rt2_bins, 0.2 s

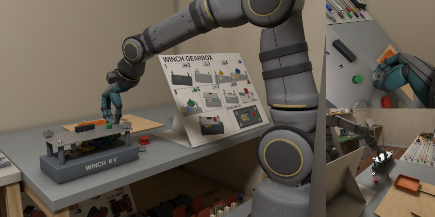R 512 92 98, -1 0 -100, 100 3 -1, 14, tips 9 27 104, 20 53 105, 5 54 105. Base. Camera -160 508 290, 73 -65 -20, -67 -75 -1

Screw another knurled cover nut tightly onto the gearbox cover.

0 128 128 129 128 128 124 255 129 128 128 128 128 128 128 128 128 128 128 128
